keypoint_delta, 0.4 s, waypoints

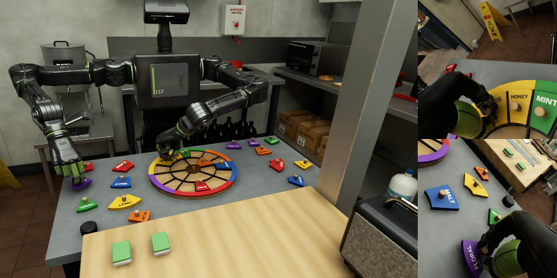R -401 487 703, 4 100 -3, 65 -5 -76, 3, tips 15 36 124, 24 56 126, 6 53 124, -10 41 58, -22 40 53. L -132 484 852, -6 100 2, 94 7 -33, 3, tips 15 -37 124, 24 -55 125, 6 -56 126, -10 -43 56, -22 -42 51. Base. Camera 522, 1 43 90, 100 -3 0

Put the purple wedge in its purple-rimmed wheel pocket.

R526465505502501496501501509t501507498i498493498m500499499r500501499l500501499 L500493500525501491475497509t500514500i500483499m500486499r500500504l501503503 B500500500
